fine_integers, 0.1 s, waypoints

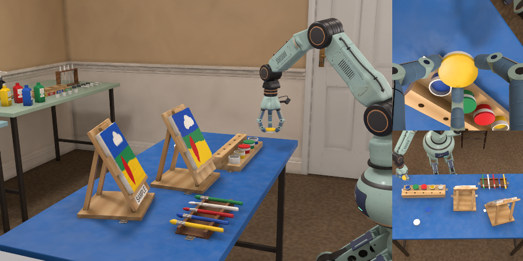R 346 -393 92, -2 -1 -100, 0 100 -1, 47, tips 0 -31 146, 28 16 146, -27 16 146. Base. Camera 427 1634 608, 12 -96 -25, -99 -12 -1
34606,-39335,9240,-43,-31232,92,4707,0,-3138,14621,2758,1610,14605,-2716,1554,14581,0,0,0

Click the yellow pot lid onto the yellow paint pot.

39599,-30671,9240,1413,-31044,-63,3258,0,-2387,14367,1687,987,14242,-1649,965,14229,18,7,4
